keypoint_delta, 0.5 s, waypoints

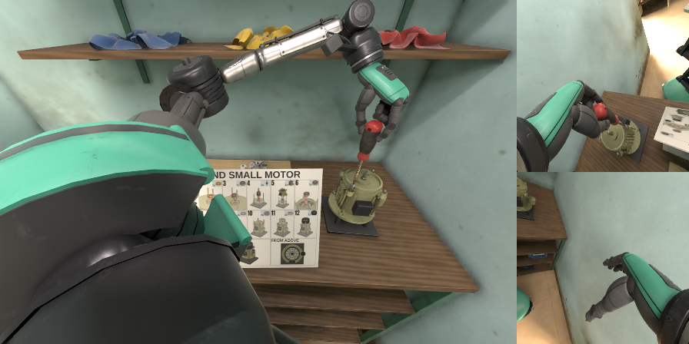R 419 100 -261, 0 100 0, 76 0 66, 96, tips 15 -12 123, 21 106 124, 4 106 125, -13 107 122, -28 104 102. L 252 198 379, 3 100 -1, -67 3 74, 14, tips 10 -27 124, 16 -66 125, 7 -45 63, -10 -43 56, -22 -42 51. Base. Head 57 39. Camera 581, 0 63 77, 100 1 0

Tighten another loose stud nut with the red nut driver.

R501500500 L499492500509499488492500510t509463485i506538481m500500500r500500501l501501501 B500500500 E500500
